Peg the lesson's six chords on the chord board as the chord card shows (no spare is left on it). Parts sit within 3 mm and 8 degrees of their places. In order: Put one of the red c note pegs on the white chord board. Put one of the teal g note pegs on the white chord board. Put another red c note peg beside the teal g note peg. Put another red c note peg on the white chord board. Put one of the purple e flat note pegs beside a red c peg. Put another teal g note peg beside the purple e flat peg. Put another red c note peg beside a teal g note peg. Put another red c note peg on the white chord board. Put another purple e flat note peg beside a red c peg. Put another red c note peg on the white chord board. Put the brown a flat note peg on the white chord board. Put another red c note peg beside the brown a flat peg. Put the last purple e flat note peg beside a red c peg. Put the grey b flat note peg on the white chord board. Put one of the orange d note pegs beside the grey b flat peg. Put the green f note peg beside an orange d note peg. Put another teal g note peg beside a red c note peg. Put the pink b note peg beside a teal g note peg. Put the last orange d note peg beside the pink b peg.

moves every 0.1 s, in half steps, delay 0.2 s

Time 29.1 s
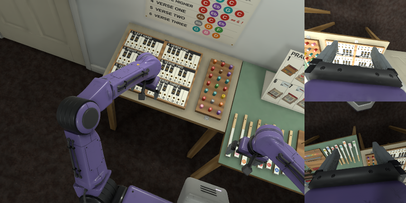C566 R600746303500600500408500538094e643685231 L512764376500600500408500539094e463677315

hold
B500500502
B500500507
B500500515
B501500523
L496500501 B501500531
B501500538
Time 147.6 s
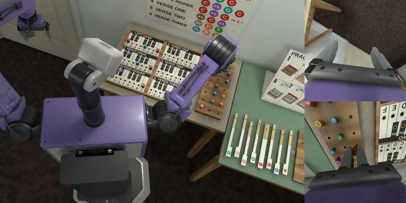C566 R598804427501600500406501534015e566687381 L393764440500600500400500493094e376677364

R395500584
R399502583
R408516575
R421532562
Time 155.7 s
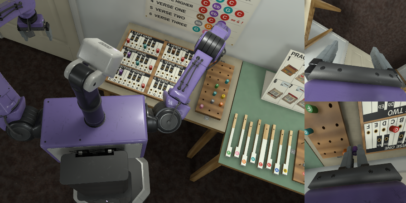C566 R591804451501600500406501534015e562698392 L393764440500600500400500493094e376677364

R445542528
R474542514
R492530503
hold
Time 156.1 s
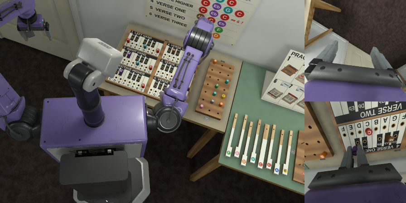C566 R579810457500600500406500534015e556702397 L393764440500600500400500493094e376677364

hold
hold
hold
hold
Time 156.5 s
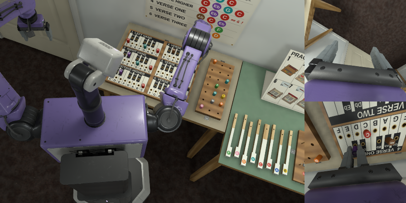C566 R579812457500600500406500534015e556703398 L393764440500600500400500493094e376677364

R500502500
R502506499
R500510500
R500512500
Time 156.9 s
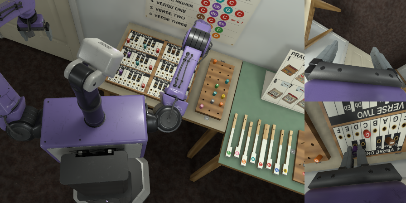C566 R579813457500600500406500534015e556703398 L393764440500600500400500493094e376677364

R500512500
R500512500
R500512500
R500514500
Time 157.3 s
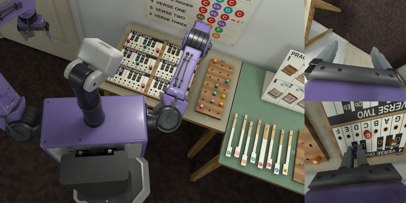C566 R579815457500600500406500534015e556705398 L393764440500600500400500493094e376677364

R500514500
R500512500
hold
hold
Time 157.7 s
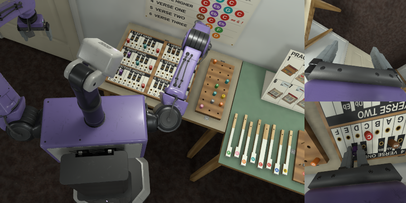C566 R579817457500600500406500534015e556706399 L393764440500600500400500493094e376677364

hold
R500500500500500500514
hold
hold
hold
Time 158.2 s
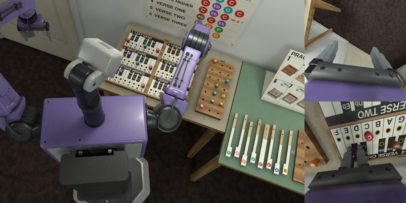C566 R579818457500600500406500534029e556706399 L393764440500600500400500493094e376677364

R500498500
R500486500
R501472497
R505454482
R513446461
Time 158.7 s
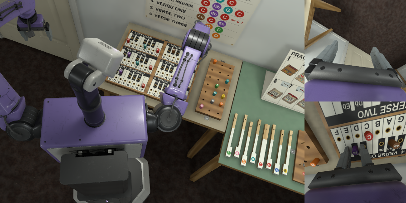C566 R579816457500600500406500534029e556705398 L393764440500600500400500493094e376677364

R526454429
R535474402
R542490383
R542498376
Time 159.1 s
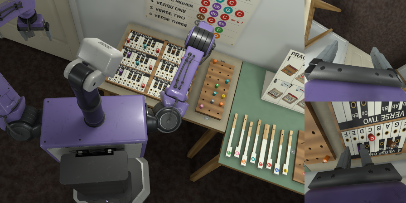C566 R583808447500600501406500534029e558695392 L393764440500600500400500493094e376677364

R542500376
R541502374
R541500374
R542500373
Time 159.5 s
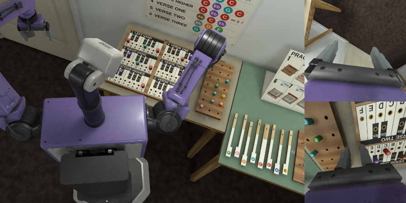C566 R590808426500600501406500534029e564686381 L393764440500600500400500493094e376677364

R542500376
R541502379
R538504388
R534508400
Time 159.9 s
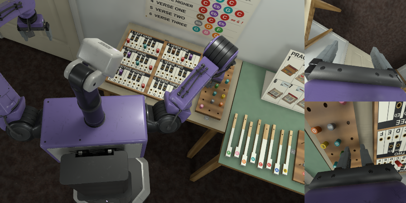C566 R597808405500600501406500534029e570681370 L393764440500600500400500493094e376677364

R525514427
R517520456
R509518480
hold
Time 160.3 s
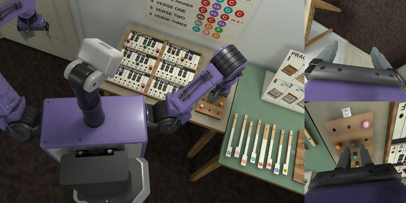C566 R602810391500600501406500534029e574681363 L393764440500600500400500493094e376677364

hold
hold
hold
R501508502
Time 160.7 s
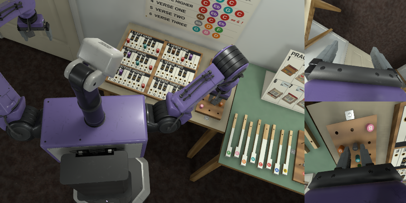C566 R602811390500600500406500534029e575682363 L393764440500600500400500493094e376677364

R501520502
R501528502
R500530500
R500524500
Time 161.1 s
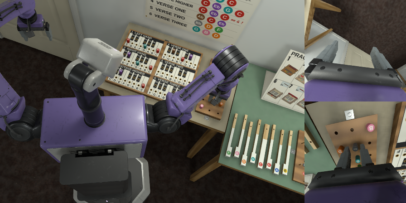C566 R602814390500600500406500534029e576683364 L393764440500600500400500493094e376677364

R499516498
hold
hold
hold
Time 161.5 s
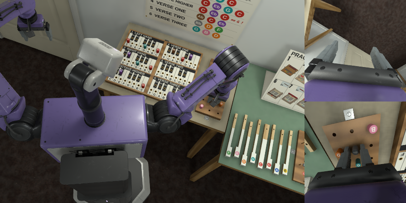C566 R602817390500600500406500534029e578686366 L393764440500600500400500493094e376677364

R500500500500500500479
hold
hold
hold
